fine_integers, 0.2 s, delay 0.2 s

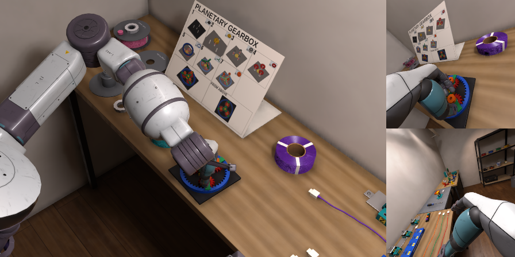R 647 -412 273, 77 14 -62, 16 -99 -2, 119, tips 21 -14 152, 30 130 154, 6 130 155. L 693 139 55, 0 -2 -100, -53 -85 1, 31, tips 21 -32 153, 34 -84 155, 9 -84 154. Base. Camera 318 -625 1143, 27 63 -72, 92 -39 0
64679,-41216,27271,-27485,-2120,-13214,11900,2136,-1357,15192,2991,12957,15361,577,13025,15452,69252,13871,5465,30045,-8644,138,3137,2111,-3227,15329,3384,-8408,15495,921,-8400,15429,0,0,0

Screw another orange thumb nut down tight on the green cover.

64656,-41246,27378,-27442,-2137,-13233,11900,2124,-1353,15192,2996,12954,15362,572,13023,15453,69297,13730,5604,31360,1096,63,3099,2099,-3241,15328,3383,-8412,15493,924,-8404,15425,4,7,0
